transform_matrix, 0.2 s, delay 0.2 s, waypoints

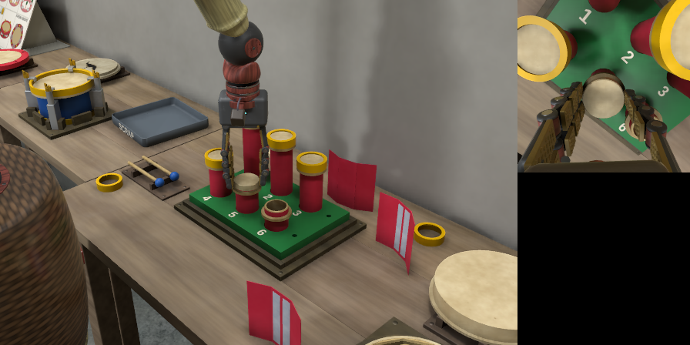R 566 18 119, 0 0 -100, 80 -60 0, 52. Base. Camera 12 -890 732, 47 73 -50, 83 -55 -2
matrix: 0.597 0.802 0.000 0.566 0.802 -0.597 -0.002 0.018 -0.002 0.002 -1.000 0.119; gripper: 0.052
base: 0.000 0.000 0.000

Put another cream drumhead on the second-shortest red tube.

matrix: 0.606 0.795 0.001 0.566 0.795 -0.606 -0.004 0.018 -0.002 0.003 -1.000 0.119; gripper: 0.063
base: 0.001 0.000 0.000
